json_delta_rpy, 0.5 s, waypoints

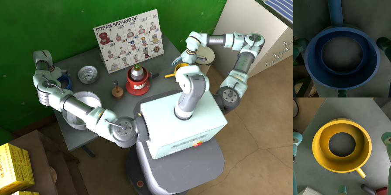R 431 -275 78, 0 1 -100, -37 93 0, 142, tips 0 -82 147, 70 41 147, -71 41 147. L 582 505 42, 0 0 -100, 55 -83 0, 128, tips 0 73 147, 61 -35 147, -63 -36 147. Base. Camera -196 236 1055, 45 -18 -88, -33 -94 3

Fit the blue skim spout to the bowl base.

{"right": {"position": {"x": 0.0, "y": -0.1, "z": 0.0}, "thumb": {"thumb_x": 0.0, "thumb_y": -0.3, "thumb_z": -0.2}, "index": {"index_x": -0.6, "index_y": -0.5, "index_z": -0.1}, "middle": {"middle_x": 0.5, "middle_y": -0.2, "middle_z": -0.1}}, "left": {"position": {"x": -0.2, "y": -0.5, "z": 1.8}, "rotation": {"roll": -0.1, "pitch": 0.0, "yaw": -0.1}, "grip": 0.74, "thumb": {"thumb_x": 0.0, "thumb_y": -20.7, "thumb_z": 1.2}, "index": {"index_x": -27.7, "index_y": 15.6, "index_z": -0.2}, "middle": {"middle_x": 26.7, "middle_y": 14.5, "middle_z": 0.6}}}
